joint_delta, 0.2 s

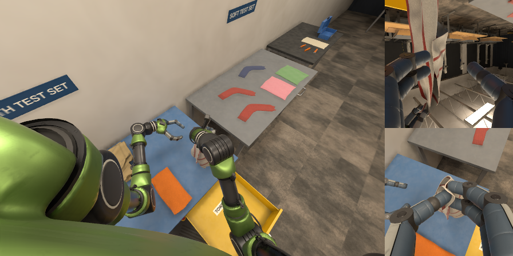R joints -46 6 132 4 -80 118, 472 98 1271, 72 2 -69, 4 -100 1, 0, tips 0 -5 142, 12 7 145, -12 4 143. L joints 34 1 93 77 -72 169, 520 251 1110, 22 -91 -35, 97 19 12, 50, tips 0 34 146, 12 -33 147, -12 -33 147. Torso joints 828. Base. Head 20 55. Camera 101 27 1823, 54 20 -82, 34 -94 0

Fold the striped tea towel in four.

R475510485428509555500t500521487i500481490m500484491 L501479515515523498501t500500500i500500500m500500500 B500500500
